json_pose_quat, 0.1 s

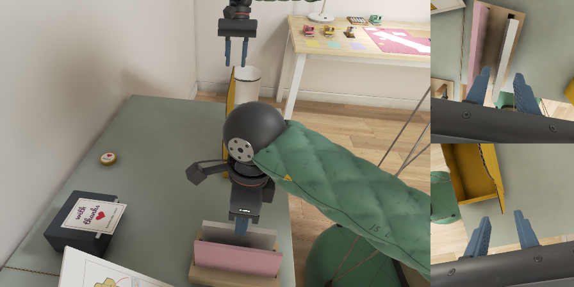R 680 -184 985, -3 31 -95, 100 -1 -3, 36. L 620 302 892, 0 0 -100, 0 -100 0, 36. Base. Camera 637 595 1328, 10 -75 -65, -99 -14 2
{"right": {"position": [0.680, -0.184, 0.985], "rotation": [0.122, -0.704, -0.692, -0.102], "gripper": 0.036}, "left": {"position": [0.620, 0.302, 0.892], "rotation": [0.001, 1.000, -0.001, -0.001], "gripper": 0.036}, "base": [0.000, 0.000, 0.000]}

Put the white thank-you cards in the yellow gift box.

{"left": {"position": [0.620, 0.302, 0.861], "rotation": [-0.001, 1.000, -0.003, 0.001]}}
